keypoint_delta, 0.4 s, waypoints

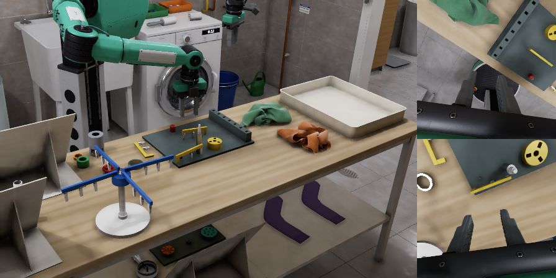R -37 800 1659, 0 100 -1, 92 1 39, 42. L 126 658 2047, 0 100 0, -51 0 -86, 31. Base. Camera 1017, 2 48 88, 100 -4 0

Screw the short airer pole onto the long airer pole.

R539542571506501489493500512 L500500501 B500500500
